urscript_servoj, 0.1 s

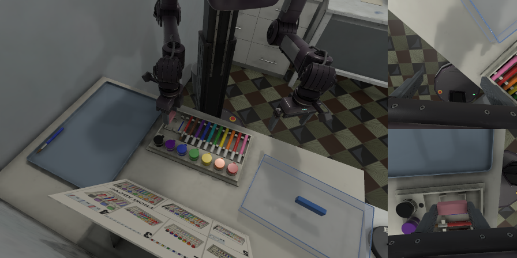R joints -31 1 7 126 15 -96 -74, 287 -293 65, -2 -5 -100, -81 58 -2, 55. L joints 1 -7 -12 103 -22 -106 33, 433 95 98, 0 0 -100, 0 -100 0, 110. Torso joints 828. Base. Camera 780 -326 670, -56 14 -82, 22 98 2
servoj([-0.5409, 0.0205, 0.1143, 2.1946, 0.2539, -1.6708, -1.2881]) # right
rq_move(128) # right
servoj([0.0216, -0.1137, -0.2036, 1.7925, -0.3888, -1.8573, 0.5817]) # left
rq_move(0) # left
set_torso([0.828])
set_base([0.000, 0.000, 0.0000])

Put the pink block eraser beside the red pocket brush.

servoj([-0.5496, 0.1286, 0.0294, 2.1499, 0.2625, -1.6268, -1.1687]) # right
rq_move(150) # right
set_base([0.000, 0.000, -0.0002])
